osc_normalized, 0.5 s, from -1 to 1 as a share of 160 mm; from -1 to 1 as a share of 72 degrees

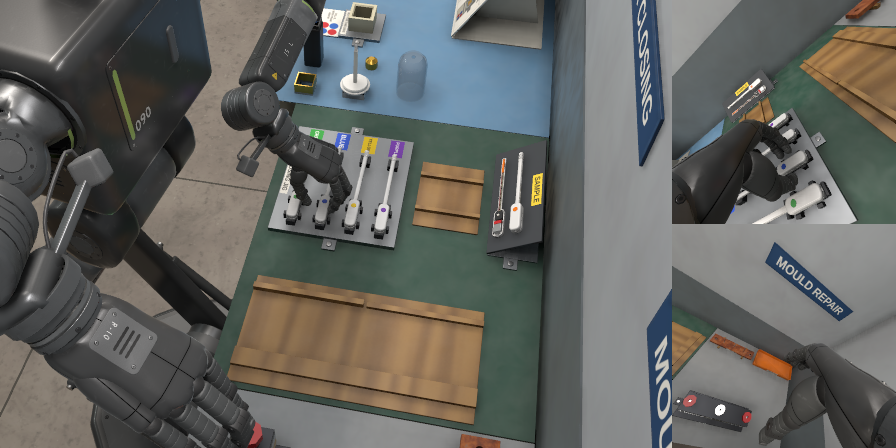R 310 -383 494, 0 0 -100, 100 0 0, 96, tips 15 -12 123, 21 106 124, 4 106 125, -13 107 122, -28 104 102. L 201 192 42, 3 0 -100, -98 -17 -3, 29, tips 15 -25 125, 24 -69 125, 7 -69 126, -10 -40 63, -22 -39 57. Base. Camera 532 -590 1102, -22 56 -80, 93 36 0

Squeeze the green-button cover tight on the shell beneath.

[-0.002, 0.000, 0.001, 0.000, 0.000, 0.000, -1.00, 0.000, 0.000, 0.000, 0.000, 0.000, 0.000, 0.000, 0.000, 0.000, 0.000, 0.000, 0.000, 0.000, 0.000, 0.000, -0.253, -0.042, -0.027, 0.000, 0.000, 0.000, 0.41, 0.000, 0.000, 0.000, 0.000, 0.000, 0.000, 0.000, 0.007, -0.006, 0.001, 0.000, 0.013, 0.005, 0.002, 0.014, 0.000, 0.000, 0.000]
